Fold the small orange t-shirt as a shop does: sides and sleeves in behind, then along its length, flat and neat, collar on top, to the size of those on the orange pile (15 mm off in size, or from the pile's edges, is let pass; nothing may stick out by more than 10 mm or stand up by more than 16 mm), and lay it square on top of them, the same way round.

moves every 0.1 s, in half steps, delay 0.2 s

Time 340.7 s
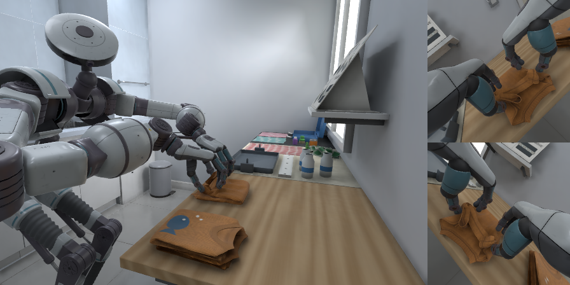C511 R495578450528596499596472505041t522527653i529588655m506589655e404538345 L504578480524596486423528557041t521473653i530412654m506411654e460530619

R506498499506500516500 L507498497506500516500
R506498499506500516500e509482501 L507498497506500516500
R506500499506500516500 L506498499505500518500
R506500499506500516500 L504502498505500518500
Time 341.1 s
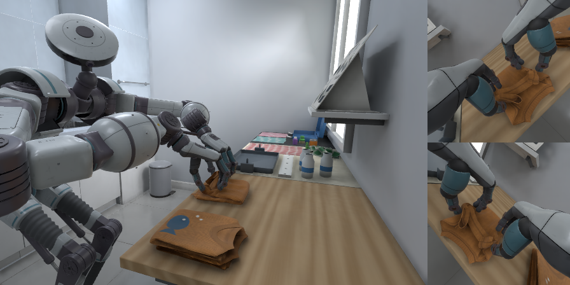C511 R496578450516599502599484505041t522527653i530588655m506588655e406535345 L505578479512599490420516558041t521473653i530412654m506411654e463525617

R506504499505500518500 L504504498504500515500
R506506499505500518500 L504504498504500515500
R504506498506500516500 L506506499506500516500
R503506499506500516500 L504508498506500516500
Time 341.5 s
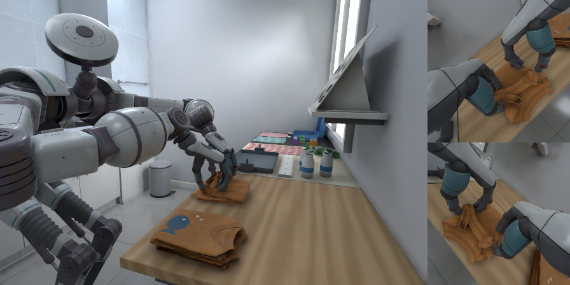C511 R497578450503600506600497504041t522527653i530588655m506588655e408533346 L505578479500600493419504558041t521473653i530412654m506411654e465522614

R504508501504500515500 L504508498504500515500e510488485
L503504499502500511500
hold
L500500500500500500500
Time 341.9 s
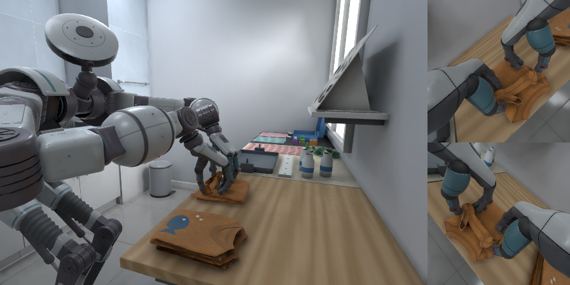C511 R497580450492599509600508504041t522527653i530588655m506588655e410532347 L506580479488599497419492558041t521473653i530412654m506411654e467520611

hold
L500500500
hold
hold
R497500501 L496502502
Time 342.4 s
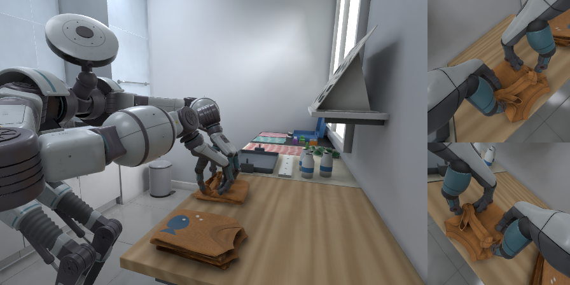C511 R497580450492599509600508504041t522527653i530588655m506588655e410532347 L506580479488599497419492558041t521473653i530412654m506411654e467520610

R492502502 L492502502
R488502504 L489502502
R487502505 L486502503
R485502507 L483504503
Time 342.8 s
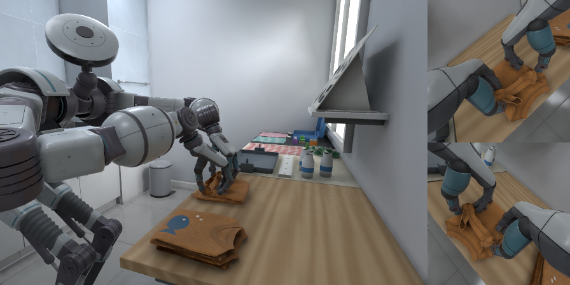C511 R496580451492599509600508504041t522527653i530588655m506588655e410533347 L505580479488599497419492558041t521473653i530412654m506411654e467520611

R483502508e497494498 L482504505
R481502506 L479502505
R478502507 L477500506
R475504507 L477502506
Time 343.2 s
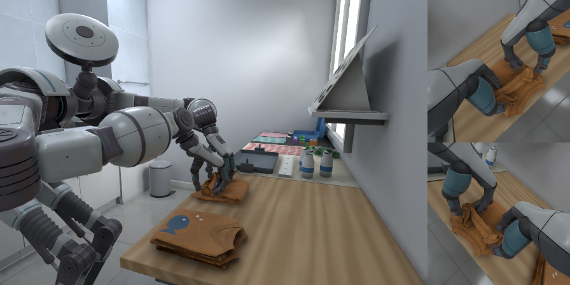C511 R493581452492599509600508504041t522527653i530588655m506588655e409533347 L501581480488599497419492558041t521473653i530412654m506411654e466521612

R478500507 L477502506
R477500509 L475502507
R474502509 L475500507
R473502508 L474500506
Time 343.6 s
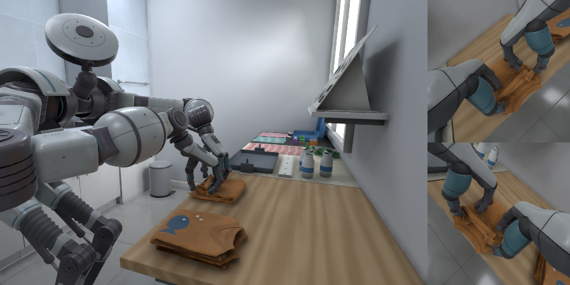C511 R488581453492599509600508504041t522527653i530588655m506588655e408533346 L496581481488599497419492558041t521473653i530412655m506411654e465521614

R473500508 L474500506
R475500507 L474500506e495494511
R477500509 L475500507
R478500507e496494495 L475500507
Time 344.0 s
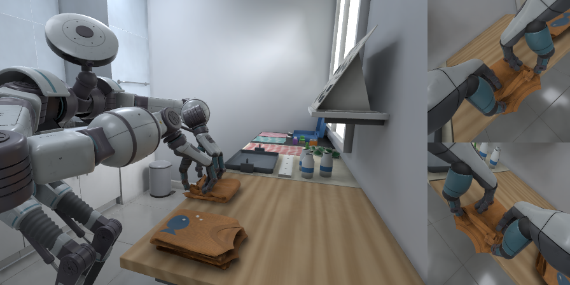C511 R482581455492599509600508504041t522527653i530588655m506588655e407533345 L491581483488599497419492558041t521473653i530412655m506411654e463522616

R478500507 L478500507
R481500506 L479500505
R481500506 L482500505
R484500506 L484500506
